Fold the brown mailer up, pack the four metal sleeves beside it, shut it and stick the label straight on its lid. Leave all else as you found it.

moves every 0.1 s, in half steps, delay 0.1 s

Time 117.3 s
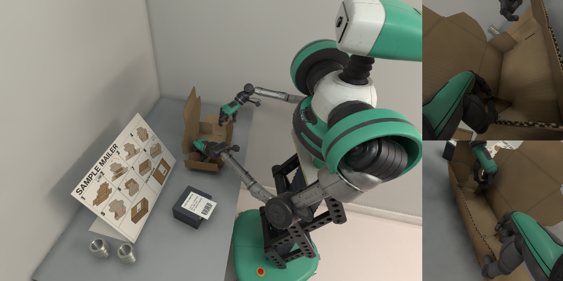C544 R524704495481597487420477445037t516511612i515581613m506544574r490540566l478539560e626657486 L490707442467594512532523408000t515462604i519448608m507455562r490457556l478459551e560663345

R470478458507470492500t499501500
R483482452506470494500t499502500
R492488449504474495500
R502494446501476498500
R506498445500476500500
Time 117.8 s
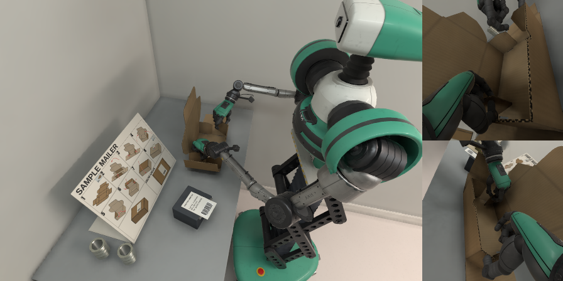C544 R518699484491599489436486424037t514511612i515581613m506544574r490540566l478539560e616656494 L490707442467594512532523408000t515462604i519448608m507455562r490457556l478459551e560663345

R512502447500476500500t500503499
R516508453500478500500t501503499
R520514460498482499500
R522518467498486499500
R520516473498488499500
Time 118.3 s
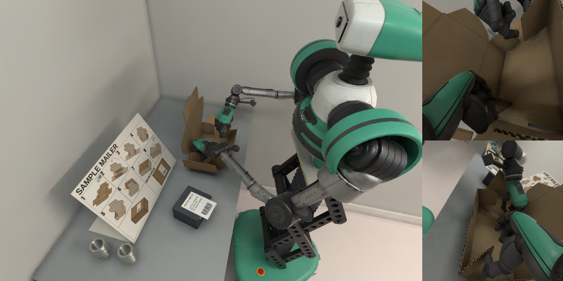C544 R522701471493599488453486413035t514513611i515581613m506544574r490540566l478539560e616656494 L490707442467594512532523408000t515462604i519449608m507455562r490457556l478459551e560663345

R516516478500492500500
R513514487500496500500t501500500
R509512492
R503508497t501499500
hold
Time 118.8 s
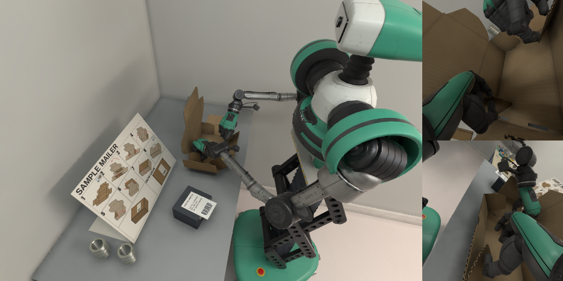C544 R527704466494599488459486410035t515513611i515581613m506544574r490540566l478539560e618656493 L490707442467594512532523408000t515462604i519449608m507455562r490457556l478459551e560663345

hold
Rt501499501
hold
hold
hold
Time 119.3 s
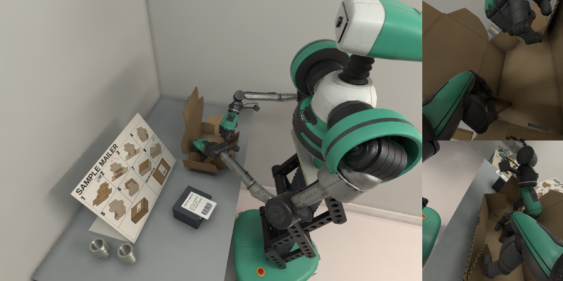C544 R527705466494599487459486410036t516512612i515581613m506544574r490540566l478539560e619656493 L490707442467594512532523408000t515462604i519448608m507455562r490457556l478459551e560663345

R497502503
Rt500499500
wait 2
R490490503
R483480507
R477470511
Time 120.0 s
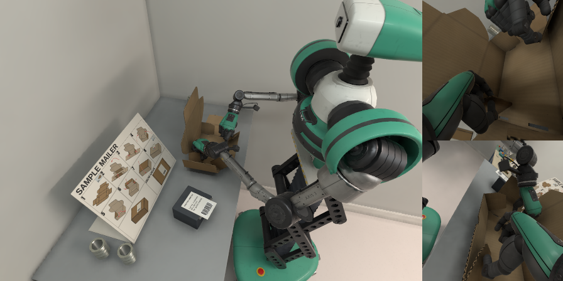C544 R526704466494599487459486410037t515511612i515581613m506544574r490540566l478539560e618656493 L490707442467594512532523408000t515462604i519449608m507455562r490457556l478459551e560663345

R476466515498504499500t499501500
R476462528499514502500
R478460541498524506500t500501500
R479460548497528509500
R482464547497528509500
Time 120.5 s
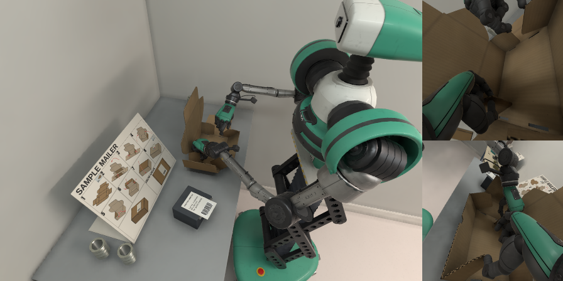C544 R521694472491599487451484415036t515512612i515581613m506544574r490540566l478539560e616655495 L490707442467594512532523408000t515462604i519448608m507455562r490457556l478459551e560663345

R488478530498518506500
hold
hold
hold
hold
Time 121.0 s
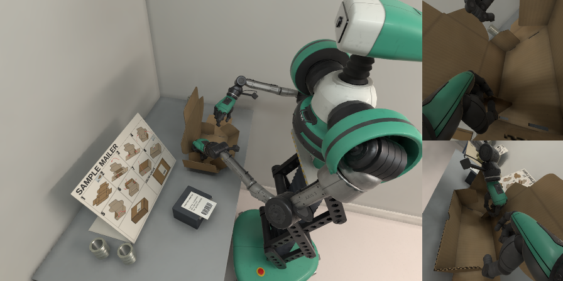C544 R518689478484598488441481422036t515512612i515581613m506544574r490540566l478539560e619655494 L490707442467594512532523408000t515462604i519448608m507455562r490457556l478459551e560663345

hold
Rt504502501i500504501m500500501
Rt528516503i501518503m499499515r500499505l500500501
Rt549536495i503539499m498529546r498509535l500499513
Rt550556480i506551487m498581544r494551554l493522540
Rt526566466i508542481m499602514r493595531l483565537
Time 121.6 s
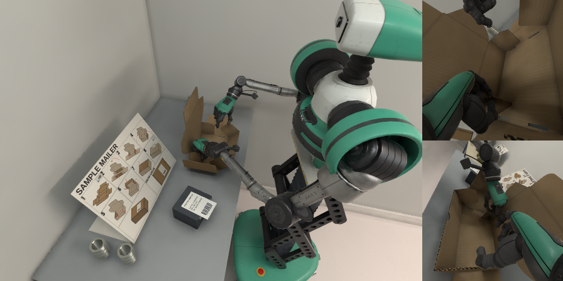C544 R518689478484598488441481422034t554534613i516611615m505554609r490541588l479537568e619655494 L490707442467594512532523408000t515462604i519448608m507455562r490457556l478459551e560663345

Rt497559464i508519488m500576486r494589501l479578513
Rt484537478i506507494r499551482l486559488
Rt485517490i504503497m500510491r500515489l496526484
Rt490505501m500507493r500509492l501509491
R504508508496496501500t495502500l501504496
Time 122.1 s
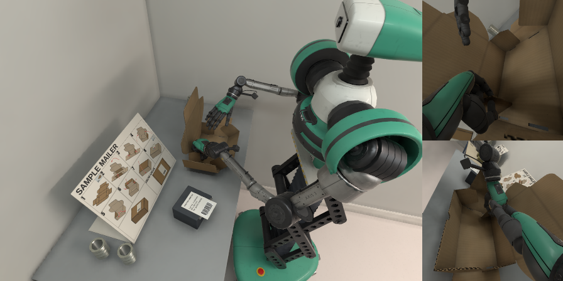C544 R518689478484598488441481422028t561602574i526642598m504648607r483638604l459619589e619655494 L490707442467594512532523408000t515462604i519448608m507455562r490457556l478459551e560663345

R517516518485484506500r500505495
R527524526477476511500t498501500r500501498
R528528529476474513500
R526532528477476511500
R526534528475474511500t501500500
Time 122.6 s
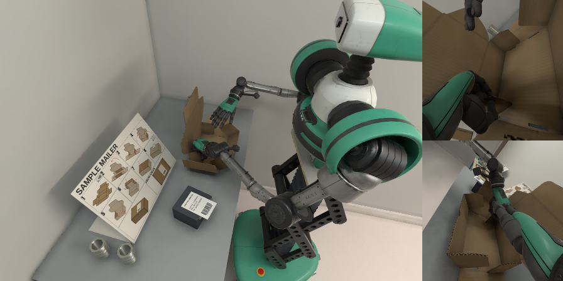C544 R524693482480594472455466418029t556604575i527643597m504653602r482645598l460623585e619656493 L490707442467594512532523408000t515462604i519449608m507455562r490457556l478459551e560663345

R525534526477476511500
R520536522482482509500t499500500
R512538515488488504500t497501500
R504538508495492502500
R501536504t499501500
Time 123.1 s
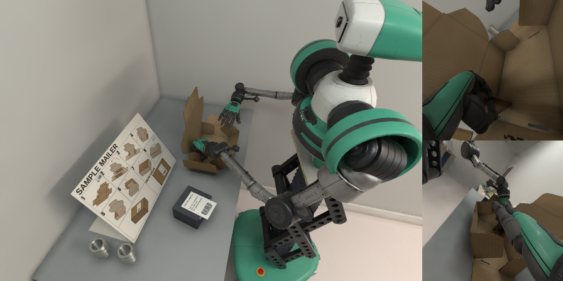C544 R530702487478585452474447419030t556604575i527643597m504653602r482645597l460623585e613657493 L490707442467594512532523408000t515462604i519448608m507455562r490457556l478459551e560663345

R499536502t501500500
R497528501501500498500
R497514501t499500500
R497504501t500500499
Rt501500500
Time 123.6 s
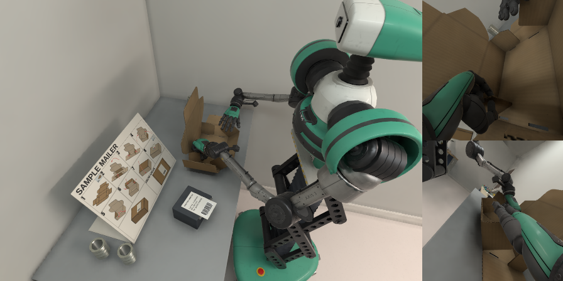C544 R530709488479585451475447419029t554604574i527643597m504653602r482645597l460623585e610658493 L490707442467594512532523408000t515462604i519448608m507455562r490457556l478459551e560663345

hold
R497506501
R497516501
R497520501
R497520501
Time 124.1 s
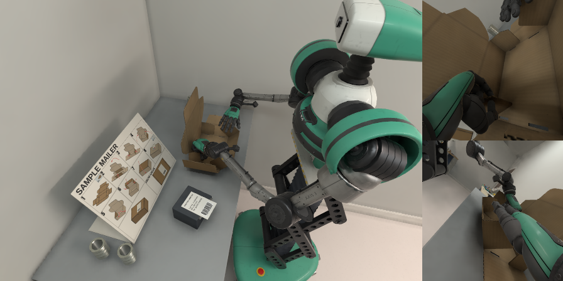C544 R530711488479585451475447419029t556604574i527643597m504653602r482645597l460623585e609658493 L490707442467594512532523408000t515462604i519449608m507455562r490457556l478459551e560663345

R496520501
R491518501
R484516503
R479516506
R477514507
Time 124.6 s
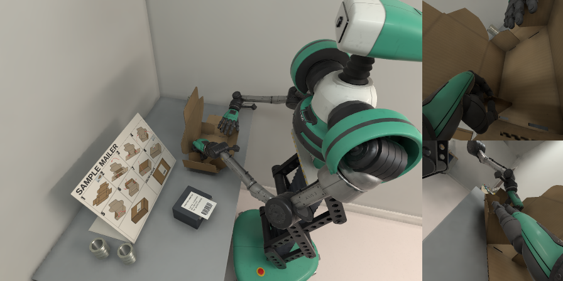C544 R528715488479584451476447419030t556604574i527644597m504655600r482645597l460623585e604659493 L490707442467594512532523408000t515462604i519449608m507455562r490457556l478459551e560663345

R475514506
R473514505i499499501m501498502
R473516505t498499503
R473518505t497499504
R475518506t496498506m500501499
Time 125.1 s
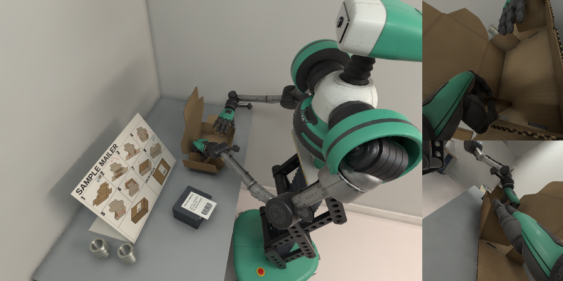C544 R523715489479584450476446419027t558606570i527643597m504652603r482645597l460623585e599659493 L490707442467594512532523408000t515462604i519449608m507455562r490457556l478459551e560663345

R475516504t497497507
R477518505t498496508
R478520503t499496508
R480518504t500496508
R480518502
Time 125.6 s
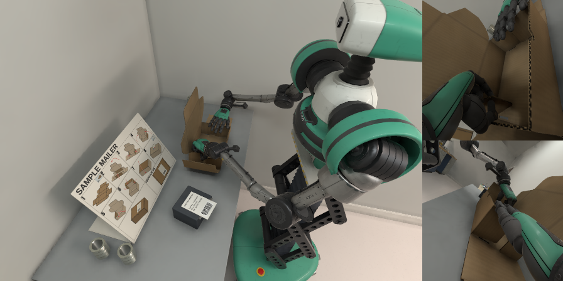C544 R517715491480584450475446420027t553607571i526643597m505653602r482645597l460623585e591658494 L490707442467594512532523408000t515462604i519449608m507455562r490457556l478459551e559663345

R480518502t501495508
R481516500t500495509
R484516497503500499500t500494509
R488516498503500497500t500495508
R492518499503502497500t500495508
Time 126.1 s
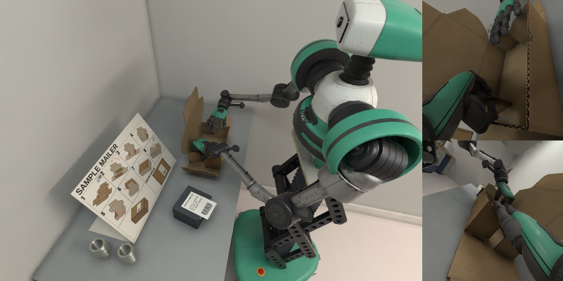C544 R513715491481584449475446420028t554605573i526643597m505653602r482645597l460623585e587657494 L490707442467594512532523408000t515462604i519448608m507455562r490457556l478459551e559663345

R494516498503502497500
R496514499501500496500t501494507
R496514499501500496500t501494507
R496516499502500494500t502495506
R499516497502500494500t501496506
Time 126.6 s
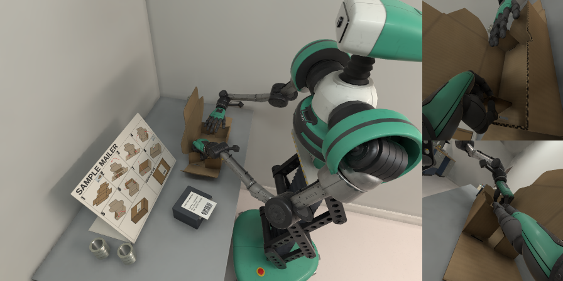C544 R513715491484584448473446421030t555603575i526643597m505653602r482645597l460623585e585657494 L490707442467594512532523408000t515462604i519448608m507455562r490457556l478459551e559663345

R501516498502502494500t499497505
R501516498502502494500t500496505
R501516498500500494500t499497505
R501514496500500494500t500497505
R503514497501500492500t500497504
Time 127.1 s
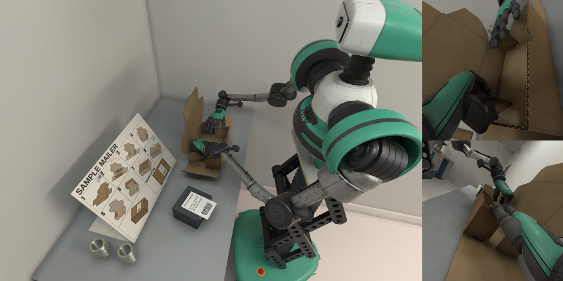C544 R513715490489584447469446422031t557602576i526643597m505653602r482645597l460623585e584656494 L490707442467594512532523408000t515462604i519448608m507455562r490457556l478459551e559663345

R505516498501500492500t499498504l500500499
R506516496501500492500
R506514496500500494500t499498503
Rt498499503
Rt498499502l500501500
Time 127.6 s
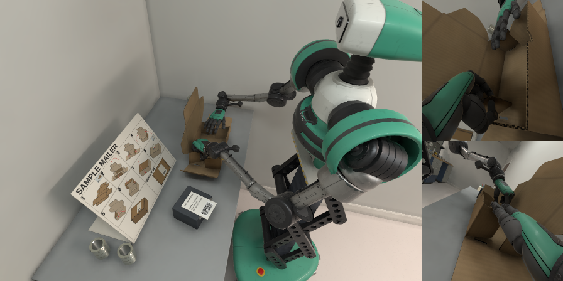C544 R515716489495583445466447423031t556602576i526643597m505653602r482645597l460623584e583656494 L490707442467594512532523408000t515462604i519448608m507455562r490457556l478459551e559663345

Rt498500502
Rl501499502
R503514499501500496500t498500501
Rt499500501
Rl500497503 L499524491497502497500t503491496i502510494
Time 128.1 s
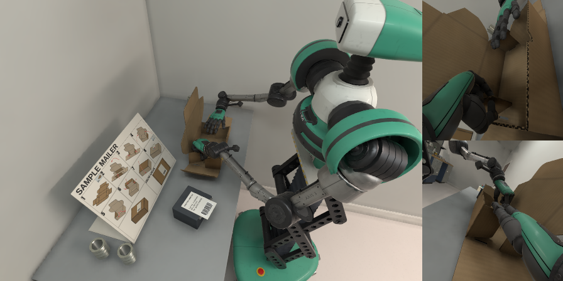C544 R515716489494583445466446423030t556603576i526643597m505653602r482645597l460625582e584656494 L490707442467594512532523408000t515462604i519448608m507455562r490457556l478459551e559663345

Rt498500501l500497504 L497520484496506494500t500499500i500501500m500500501
Rt499500501l500496505 L498514474496508494500t500501500i500499500m500500501
Rl500496505 L497508465t500502500i500498500m500500501
Rt498500501l500496505 L493502464t501503500i500497500
Rt499499501l500496505 L492500468t500503500i499497500
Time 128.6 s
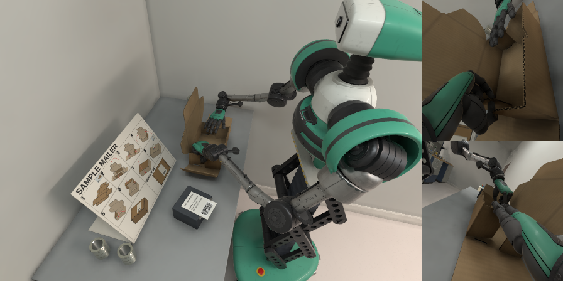C544 R515716489494583445467446422030t557603575i526643597m505653602r482645597l460624584e584657494 L490707437470595511529520406000t514464605i519447608m507454562r490457556l478459551e558662341

Rt499500501 L492498474t501509501i498489500m500500502r500502504l500500502
Rt498500501l500495505 L493496478t501514502i498483499m500502508r500501503l500501503
L495486484499500496500t500517504i498477498m500504509r500502507l501502506
L499472489500500494500t500511502i498486499m499501509r500501504
Rl499497503 L507454498504504489500t500504500i499495500m499500506r500500504l500500503
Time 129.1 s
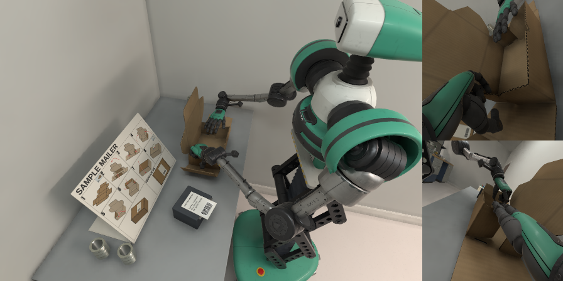C544 R515716489494583445467447422029t555604574i526643597m505653602r482645597l461622586e584657494 L489704431472595511529520406025t515481607i517425607m507458571r490459561l478460555e558662335

L514438503507508486500t501499498m500499502r500500502l500500502
Rl499498502 L520426509512514483500t501498499i500502500r500500502
Rt498500501 L528416518515520482500
L523430519513518486500r500500502l501500501
L511466510507510492500r500501501
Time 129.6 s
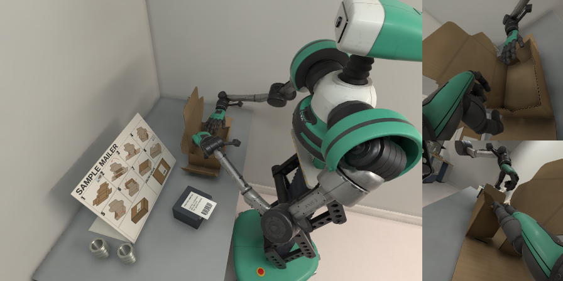C544 R515716489494583445467447422029t555604574i526643597m505653602r482645597l460622586e584657494 L496684434487596524520526405026t516481606i516424607m506457574r490459565l479461558e552658332

Rt498500501l499498502 Lr500501501l500500501
Rt497500502
hold
Rl500499502
Rt499500501 L499500502
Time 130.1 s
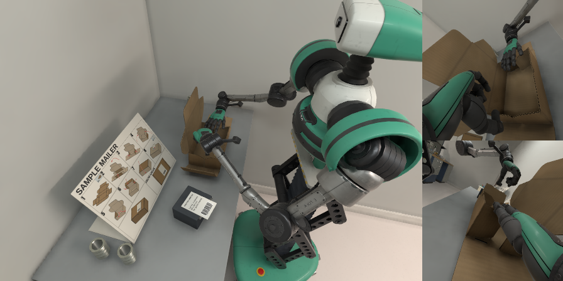C544 R515716489494583445467446422029t554604575i526643597m505653602r482645597l460622585e584657494 L496683434489596525519526405026t516481607i516424607m506457574r490460566l478461559e552658332

Rl500498503 L501498503
Rt500500501 L501498503
hold
Rt500500501l500496504
Rt500499500
Rl500497504 Lt500501500i500499500
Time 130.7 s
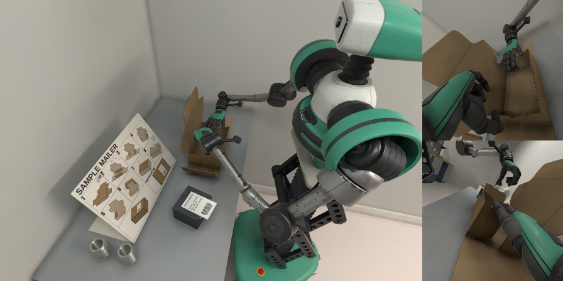C544 R515716489493583445467446422029t556604575i526643597m505653602r482645597l460622585e584657494 L497683434489596525519526405026t516481607i516424607m506457574r490460566l478461559e552658332

Rl500497504 L504506501497510497500t499507505i499494505
Rt497501501l499497504 L512516502492524493500
Rt498500501l499497504 L513526505489530490500
Rt499500501 L513532506489528490500
Rt498500501l499497503 L509542505494520494500
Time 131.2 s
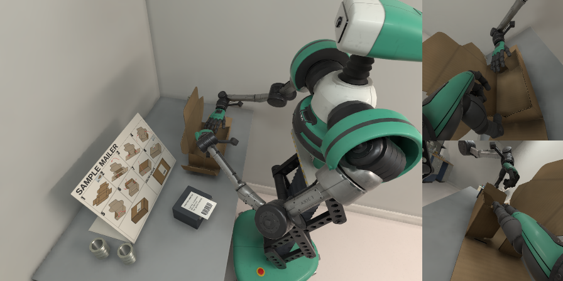C544 R514715489493583445467446422030t555604575i526643597m505653602r482645597l460625583e584657494 L500688435498598519502519402036t515488611i515418612m506457574r490460566l478461559e548655335

Rl499496505 L505552504497510497500
Rt499500501l500495506 L502558505
Rt499500500 L498554506
Rt500501500 L498540512
Rl499496504 L500522523
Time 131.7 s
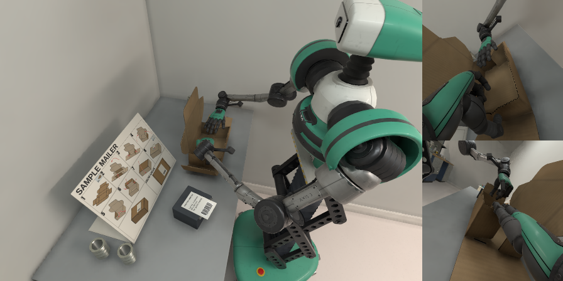C544 R514715489493584446467446422029t554604575i526643597m505653602r482645597l460624585e584657494 L501701436501598518498518402036t515488612i515418612m506457574r490460566l478461559e549656339

L504508533
L506502538
Rt500500501 L505496529
Rl500497503 L503490516
Rt501499501 L497476501
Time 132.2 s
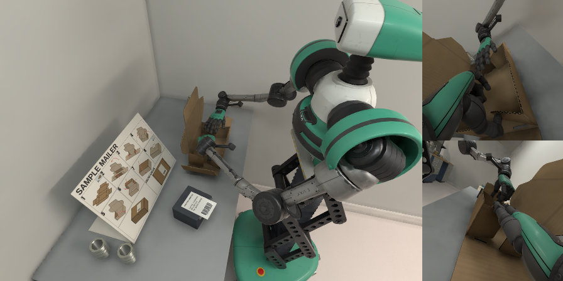C544 R515716489493584445467446422029t555605574i526643597m505653602r482645597l460622586e584657494 L502701443501598517498517402036t515488612i515418612m506457574r490460566l478461559e549656344

Rt501499501 L491458489
L486442474504494501500
Rl500497503 L483436464509488503500
L481436456515480505500
Rl499498502 L479436450520474505500
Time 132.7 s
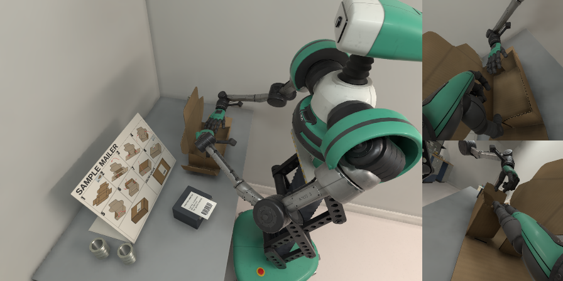C544 R515716489493583445467446422029t555604574i526643597m505653602r482645597l461621586e584657494 L500688437497597522504522403036t515488612i515418612m506457574r490460566l478461559e548655338

L484454461516478503500
L491480484
Rt501499502
L499502504
hold
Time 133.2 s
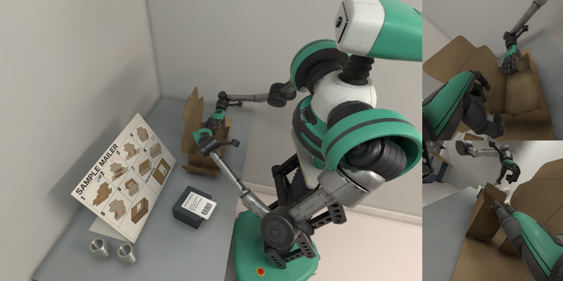C544 R515716489494583445466447422029t556604574i526643597m505653602r482645597l460622586e584657494 L497680431492595530515531406036t515488612i515418612m506457574r490460566l478461559e552657329

Rt502498502 Lt500501501i500498502m500500501
Rt501498502 Lt501505507i501492509m499499514
Lt501513512i503484512m498488535
Rt500499502l499499502 Lt498519510i504480509m499458547
Lt501517505i506486503m501445535
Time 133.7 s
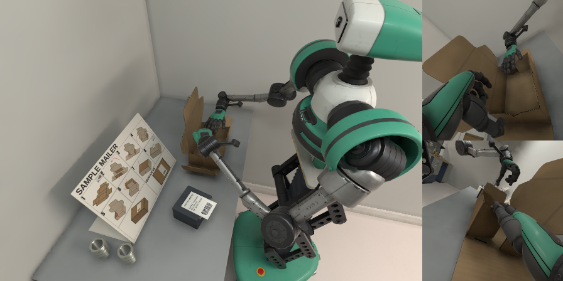C544 R515716489494583445466447423029t555604574i526643597m505653602r482645597l460623585e584657494 L497680431492595530515531406064t516501623i518401624m505444610r490460566l478461559e552657329

Lt500511500i506494500m502451515
Rl500497504 Lt500505499i504499500m502473502
Rt501499501
Rl500496505 Lt499499501i501501501m500500499
Rt501499501 L501500490502494501500t500493501i500509501m500508500
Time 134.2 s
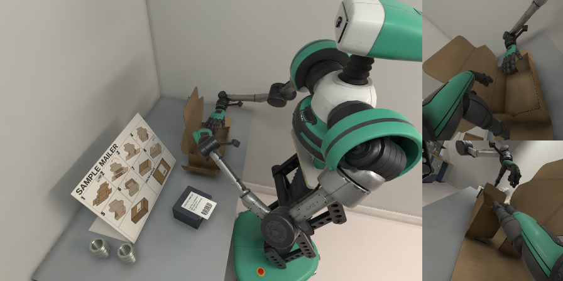C544 R514715489493583445467446422030t556603575i526643597m505653602r482645597l460625583e584657494 L497680431492595530515531406096t515512623i523395624m507395625r490460566l478461559e552657329

Rl499494506 L503500472506486500500t500488501i500515501m500512500
L504500457508480501500t500486501m500513500
L504500451510478501500i500510500m500512500
Rl499498502 L503500448510478501500i500504500m500505500
Rl499498502 L502500446508478501500t500497498i500504500m500504500
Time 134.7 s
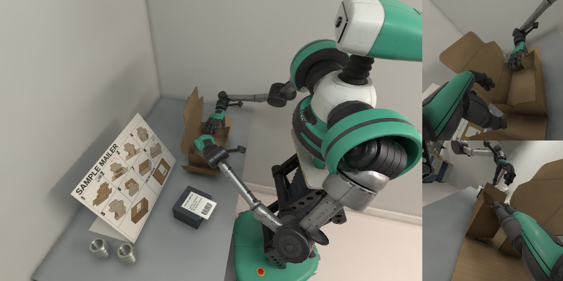C544 R515716489493583445467446422030t556604574i526643597m505653602r482645597l460621587e584657494 L498679421486593535528538412069t515496625i523412626m507412625r490460566l478461559e560660320

L501500441508478501500t500501500m500503500
Rt500499502 L498502438506480500500t501487500i500508500m500510499r500500498l501500498
L496502437504486499500t500499500i501500500m500501500r500500501l501500500
L494502439504492499500t500487499i500505499m500505499r500500499l500500499
Rt501498502l499499501 L489508439503496499500t499503500i500497500m500495501r500500501l500500501
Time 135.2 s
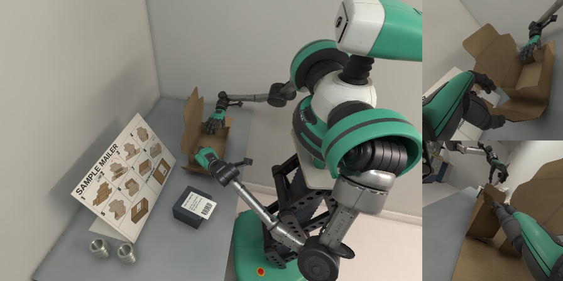C544 R515716489494583445466446423030t556604575i526643597m505653602r482645597l460621586e584657494 L498679404479590538542543420057t515490625i524417626m507418625r490460565l479461559e572659308

L485518440
Rt500498502 L485530451t500506500
Rl500499502 L490542467500500500500m500499500
Rt500499502 L497552490
Rt503498502l500498503 L501560511
